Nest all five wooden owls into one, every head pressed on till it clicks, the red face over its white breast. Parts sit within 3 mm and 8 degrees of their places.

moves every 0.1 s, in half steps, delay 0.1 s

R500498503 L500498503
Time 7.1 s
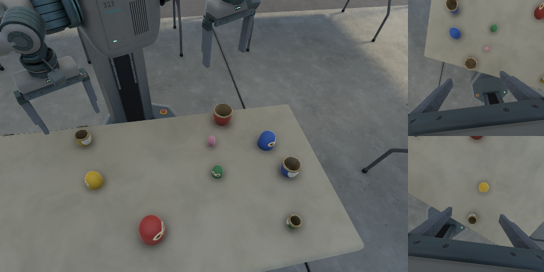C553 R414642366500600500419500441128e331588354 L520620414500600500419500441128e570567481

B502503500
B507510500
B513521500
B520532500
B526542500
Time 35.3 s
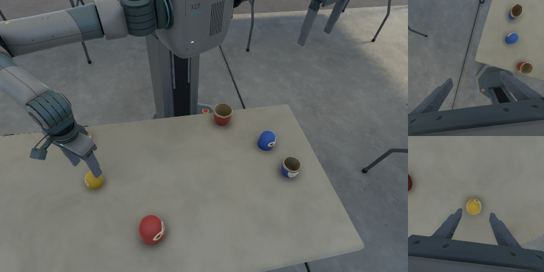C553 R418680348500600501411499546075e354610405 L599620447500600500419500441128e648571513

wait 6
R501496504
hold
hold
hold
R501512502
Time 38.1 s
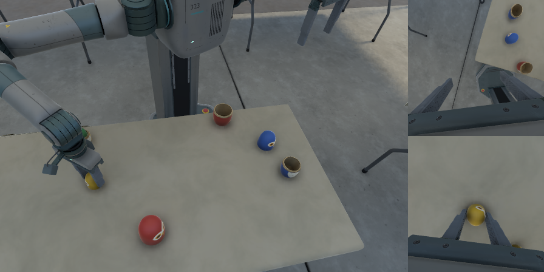C553 R419694347500600500411500546047e356610402 L599620447500600500419500441128e648571513

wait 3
R499480506e499506506
R495460514e492508516
R483436538
R469424568
R457420592
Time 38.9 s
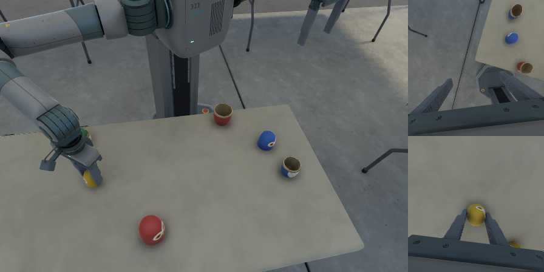C553 R418690348500600500411500546047e355611404 L599620447500600500419500441128e649571513

R449424608e458510614
R447434615
R445444619
R446454618e473510630
R447466613e479508631
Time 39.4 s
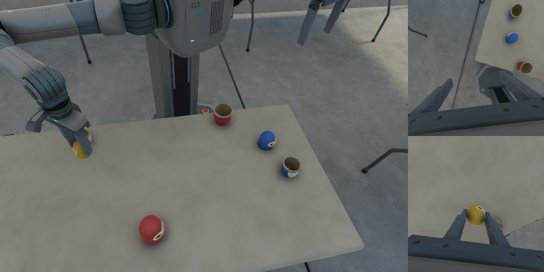C553 R408676367500600499411500546047e347612426 L599620447500600500419500441128e649571513

R458478594e486508611
R469492571e493506583
R482496543
R491500522
hold
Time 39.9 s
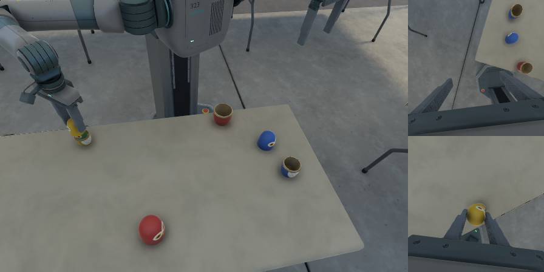C553 R401672384500600500411500546047e344613447 L599620447500600500419500441128e649571513

hold
hold
R495512514
R490528523
R490546523
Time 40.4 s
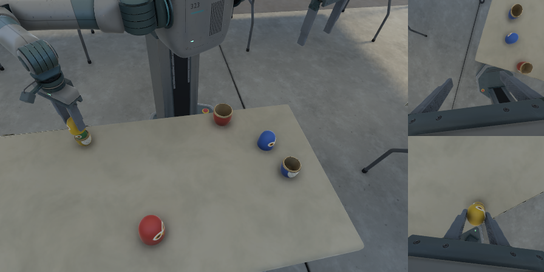C553 R400673386500600500411500546047e344613448 L599620447500600500419500441128e649571513

R492556516
R498552507e500512510
R500544503e499512506
R501532502e500512503
R500528503e500510503
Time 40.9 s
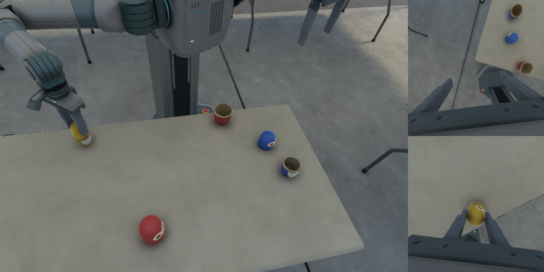C553 R399683388500600500411500546047e344615453 L599620447500600500419500441128e649571513

R500526503e500506500
R500528503e500508500
R500526503
hold
hold
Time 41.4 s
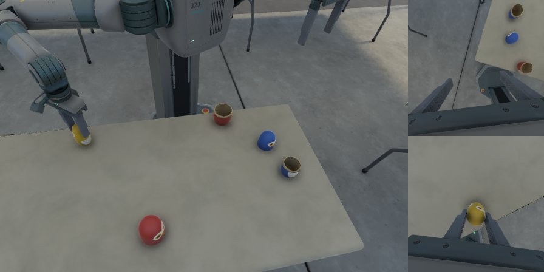C553 R399685388500600500411500545048e344616453 L599620447500600500419500441128e649571513

hold
hold
hold
R503494500
R514476495
R549460478e501490432
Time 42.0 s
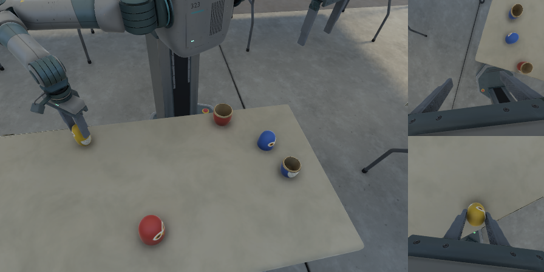C553 R399686388500600500411500546047e344616453 L599620447500600500419500441128e649571513

R587452462e505488381
R618454451e518490334
R633464445e531488312
R641470444e546486305
R644474449
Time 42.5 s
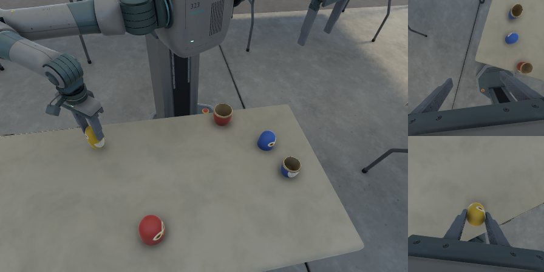C553 R417678380499600500411499546047e346614431 L599620447500600500419500441128e649571513

R645478453
R648480457
R650482460
R652482463
R653482467
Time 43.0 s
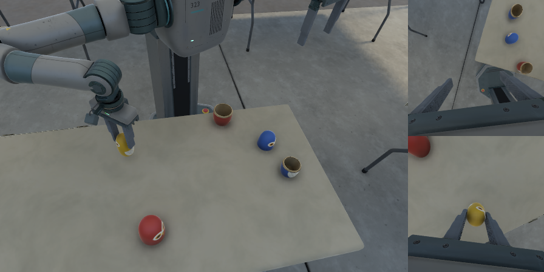C553 R445674370499600501411499546047e361609393 L599620447500600500419500441128e649571513

R653484470
R652484476
R654486479
R654484482
R655486483e657478409
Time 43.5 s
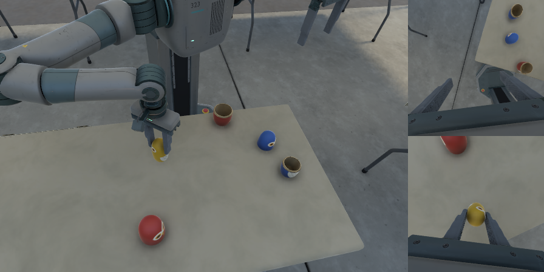C553 R475672364499600501411499546047e388604365 L599620447500600500419500441128e649571513

R655486486e659474422
R654486489
R654486492
R655486493
R656488495
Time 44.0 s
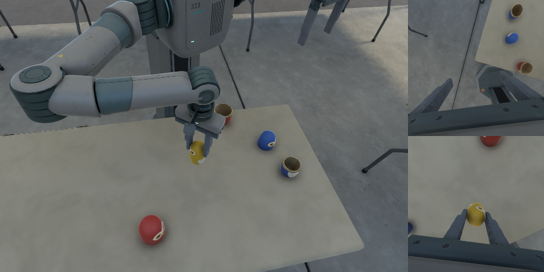C553 R505669361499600501411499546047e419600350 L599620447500600500419500441128e648571513

R656488498
R654488499
R654488499e656490495
R654490502e652492503
R654490502e654492512
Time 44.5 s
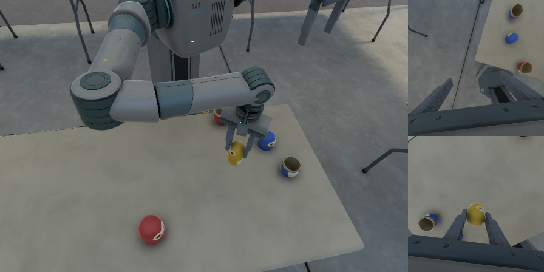C553 R536667360499600501411499546047e450598345 L599620447500600500419500441128e648571513

R654492502e653496520
R654494502
R650496503
R638498504
R612498503
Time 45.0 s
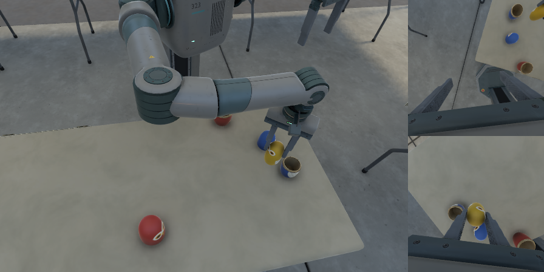C553 R566666361499600501411498546047e479597349 L599620447500600500419500441128e649571513

R582500503
R548500501
hold
R506498498
hold
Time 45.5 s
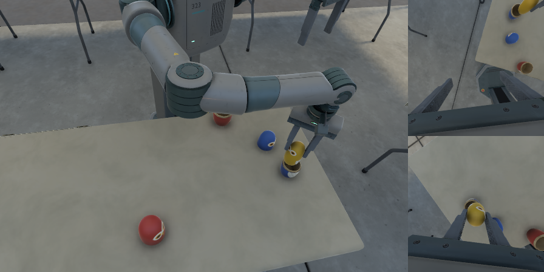C553 R580667361499600500411499546047e495598354 L599620447500600500419500441128e648571513

hold
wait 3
R494498499
hold
hold
hold
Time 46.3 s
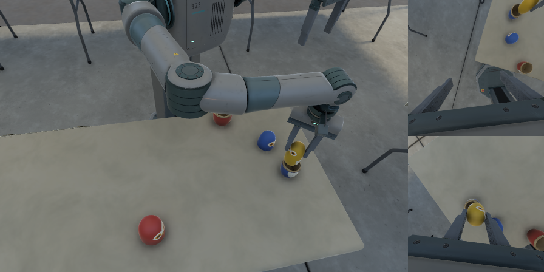C553 R580667361500600500411500546047e495598354 L599620447500600500419500441128e649571513

hold
R508508501
R520520503
R521542504
R515558504
R506570501
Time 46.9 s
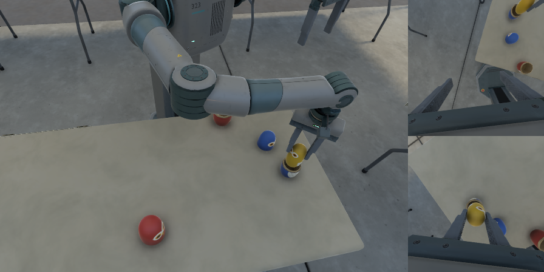C553 R582670361499600500411499546047e497600355 L599620447500600500419500441128e649571513

R500574500
R497564500
R498550501
R498530501
hold
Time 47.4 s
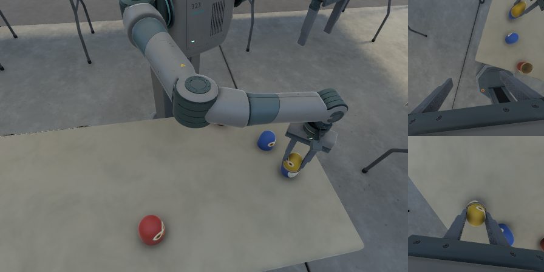C553 R583683361500600500411500546047e498607355 L599620447500600500419500441128e649571513

hold
hold
hold
R496498501500500500519
hold
hold
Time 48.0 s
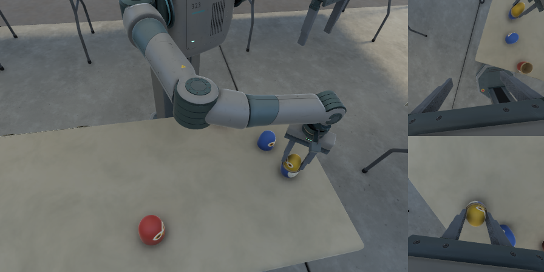C553 R583685362500600500411500546066e498608355 L599620447500600500419500441128e649571513

hold
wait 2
R498482501
R498462501
R495430506
R489412518500500500520
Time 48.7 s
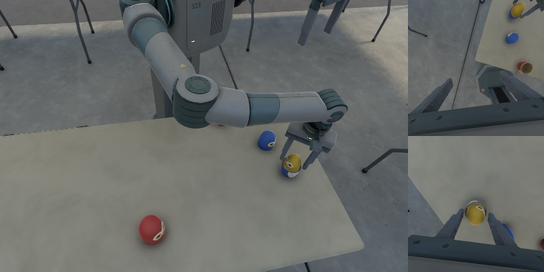C553 R583682362500600500411500546066e498607355 L599620447500600500419500441128e649571513

R473424548
R456456578e476470491
R443492601e474486489
R437514610
R441526607
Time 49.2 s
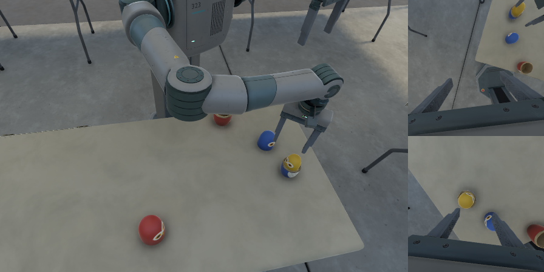C553 R577672373500600500411500546086e495600354 L599620447500600500419500441128e649571513

R445530599
R456528581
R467522560
R479512536
R489506518
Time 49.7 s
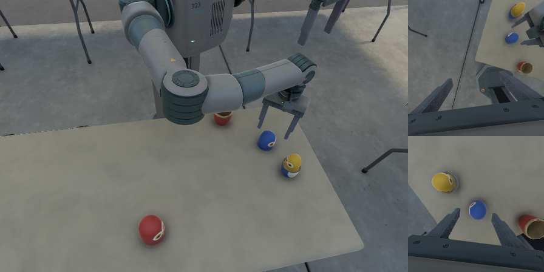C553 R568677390500600500411500546086e492602352 L599620447500600500419500441128e649571513

hold
hold
hold
R498518501
R498538501
R498566501
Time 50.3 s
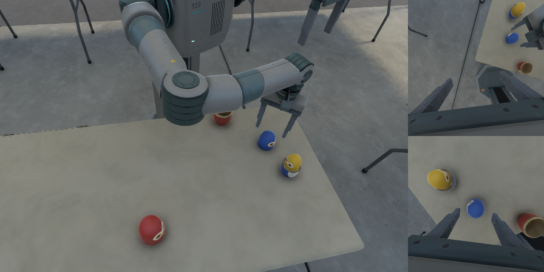C553 R567678391499600500411499546086e492603352 L599620447500600500419500441128e649571513

R497580500
R497578500
R497562500
R497538500
hold
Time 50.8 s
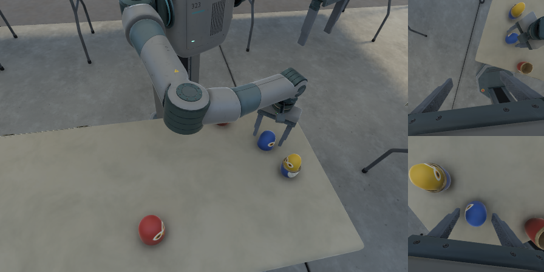C553 R567692391499600500411499546086e493611353 L599620447500600500419500441128e649571513

R498506501
hold
R498498501499500498462
hold
hold
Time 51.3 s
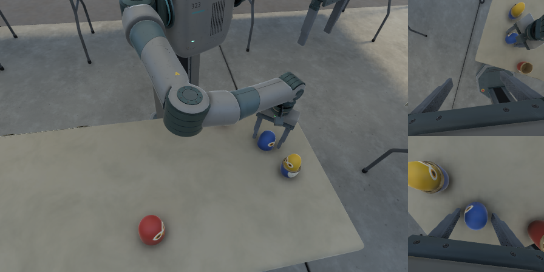C553 R567694391499600500411499546069e493613353 L599620447500600500419500441128e649571513

hold
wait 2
R497482500
R499460496
R506430481
R514408465e496444498
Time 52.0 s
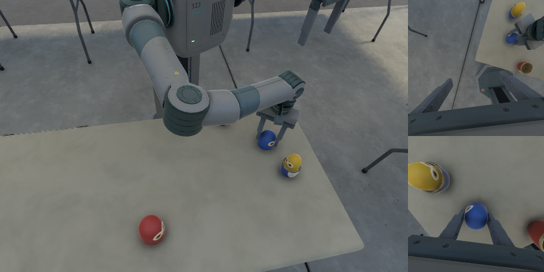C553 R567692391500600500411500546059e493612353 L599620447500600500419500441128e649571513

R521396444e494436499
R529396428
R532404413
R536414405
R538432401500500500500
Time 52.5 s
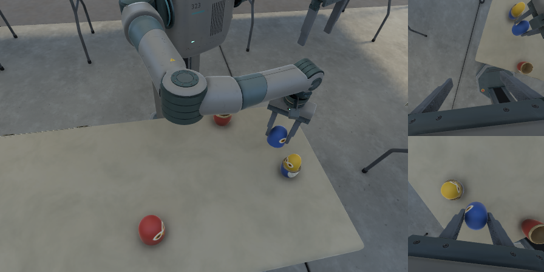C553 R572674380500600500411500546059e492601352 L599620447500600500419500441128e648571513

R538454404
R530480420
R521496439
R511504464
hold
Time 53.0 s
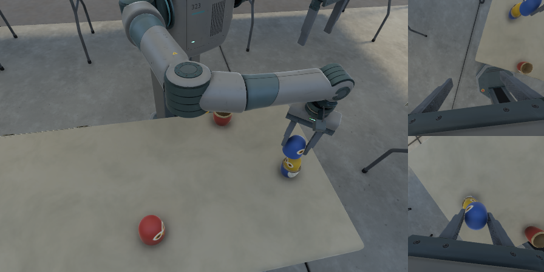C553 R579666363499600501411499546059e494597354 L599620447500600500419500441128e648571513

hold
hold
hold
R511512504
R522526506
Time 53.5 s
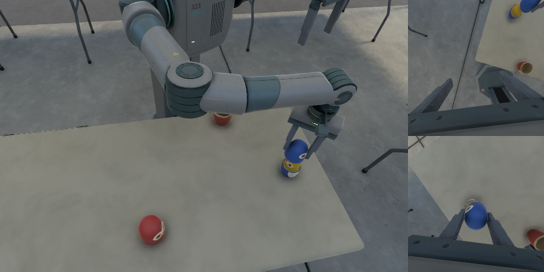C553 R580666361500600500411500546059e495598354 L599620447500600500419500441128e648571513

R522550506
R515566504
R504568502
R498556501
R498542501
